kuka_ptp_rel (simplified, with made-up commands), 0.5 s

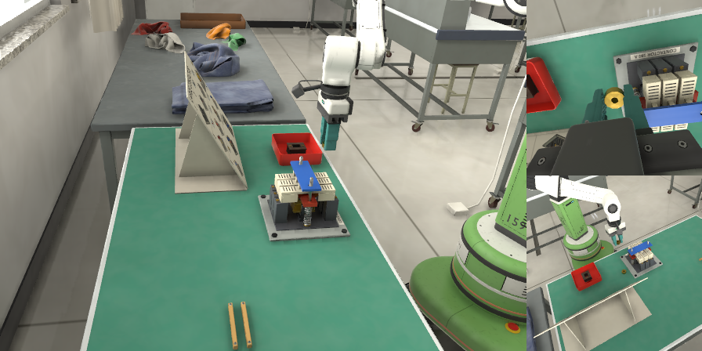R joints 72 94 -120 123 76 -63 -106, 728 -171 155, 0 0 -100, 35 94 0, 26. Torso joints 527. Base. Camera 1410 636 639, -46 -74 -49, -86 50 4

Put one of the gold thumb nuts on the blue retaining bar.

PTP_REL {A1 -15.80, A2 -0.33, A3 2.67, A4 -11.35, A5 6.84, A6 -0.62, A7 -28.67}
GRIP(0.0)
SET_torso({t1 1.4})
